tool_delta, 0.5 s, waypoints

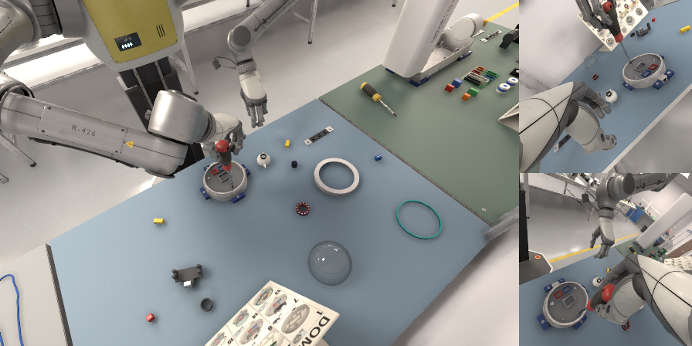R -112 504 438, -2 100 -1, 55 2 84, 26, tips 15 28 134, 25 69 135, 7 70 135, -11 65 132. L -49 611 675, 0 100 0, -40 0 92, 42, tips 14 -22 134, 26 -80 135, 7 -80 135, -11 -44 71. Base. Camera 705, -3 81 59, 100 4 0

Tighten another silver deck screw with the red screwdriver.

R501502501497501607485t493518495i498489498m500494498 L500500500500500500499t500500500i500500500m500500500r500500500 B500500500
